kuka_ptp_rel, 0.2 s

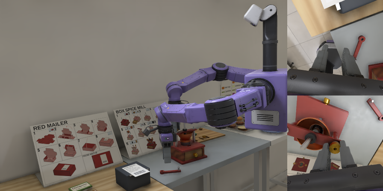R joints 106 -10 68 64 89 90 -139, 493 121 173, 0 -1 -100, -1 100 -1, 25. L joints 85 86 84 118 -66 -97 -81, 414 378 113, 0 0 -100, 60 -80 0, 34. Torso joints 829. Base. Camera -137 1360 568, 55 -82 -15, -84 -54 -7

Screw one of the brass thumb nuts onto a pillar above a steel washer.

R: PTP_REL {A1 -0.21, A2 -0.08, A3 -0.06, A4 -0.07, A5 -0.06, A6 -0.15, A7 0.09}
R: GRIP(0.0)
L: PTP_REL {A1 0.00, A2 -0.07, A3 0.00, A4 -0.07, A5 0.01, A6 -0.01, A7 0.01}
